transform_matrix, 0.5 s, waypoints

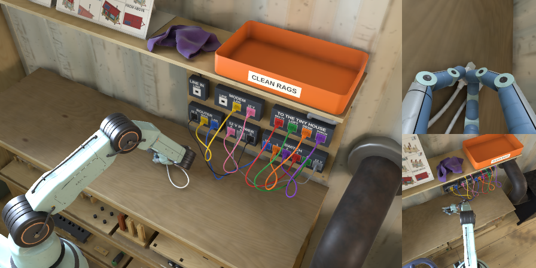R 596 -10 18, 33 77 -55, 92 -14 36, 4, tips 0 -14 146, 3 1 142, -6 11 145. Base. Camera -338 -801 1298, 61 38 -70, 52 -85 0
matrix: -0.203 0.922 0.331 0.596 0.628 -0.137 0.766 -0.010 0.751 0.363 -0.551 0.018; gripper: 0.004; thumb: 0.000 -0.014 0.146; index: 0.003 0.001 0.142; middle: -0.006 0.011 0.145
base: 0.000 0.000 0.000

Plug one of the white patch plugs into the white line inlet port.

matrix: -0.202 0.922 0.330 0.596 0.627 -0.137 0.767 -0.008 0.752 0.362 -0.551 0.022; gripper: 0.000; thumb: 0.000 -0.010 0.145; index: 0.006 0.004 0.144; middle: -0.006 0.003 0.144
